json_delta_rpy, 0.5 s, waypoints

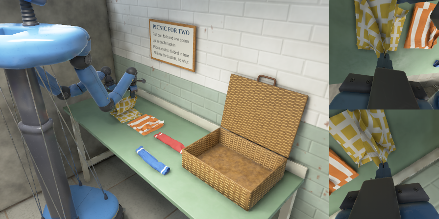R 565 -267 960, 26 18 -95, 70 65 31, 2. L 457 -180 960, -4 -23 -97, -59 -78 21, 2. Base. Camera -1054 -1033 1772, 84 27 -47, 29 -96 -3

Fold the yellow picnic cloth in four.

{"right": {"position": {"x": -12.3, "y": -13.1, "z": -10.9}, "rotation": {"roll": -0.6, "pitch": 1.8, "yaw": 0.5}, "grip": 0.04}, "left": {"position": {"x": -12.2, "y": -14.4, "z": -10.7}, "rotation": {"roll": -0.8, "pitch": 0.4, "yaw": 0.0}, "grip": 0.04}, "base": {"forward": 0.1, "left": 0.2, "turn_left": 0.0}}
